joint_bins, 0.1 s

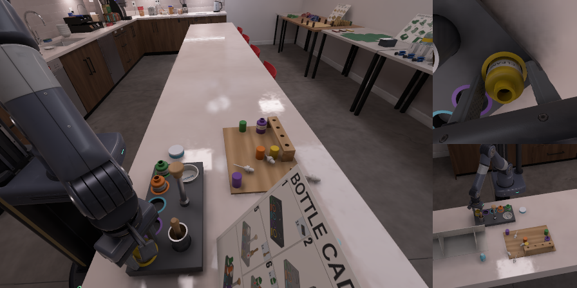R joints 45 39 98 0 43 -17, 353 -294 50, 0 0 -100, -47 -88 0, 53. Torso joints 565. Base. Camera 527 -490 508, 2 77 -63, 100 -6 -4

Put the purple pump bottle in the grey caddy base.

128 125 128 128 131 128 122 128 128 128 128
